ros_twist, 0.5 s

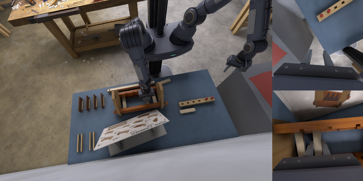R 455 -201 25, 17 -1 -99, 0 -100 1, 25. L 421 359 191, 0 0 -100, -58 -82 0, 38. Base. Camera 794 -240 947, -43 -3 -90, 15 98 -10

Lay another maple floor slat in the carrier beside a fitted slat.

right_twist: {linear: {x: 0.001, y: -0.001, z: 0.002}, angular: {x: 0.01, y: 0.00, z: 0.00}}
right_gripper: {position: 0.040}
left_twist: {linear: {x: 0.000, y: 0.000, z: 0.000}, angular: {x: 0.00, y: 0.00, z: 0.00}}
left_gripper: {position: 0.038}
cmd_vel: {linear: {x: 0.000, y: 0.000}, angular: {z: 0.000}}
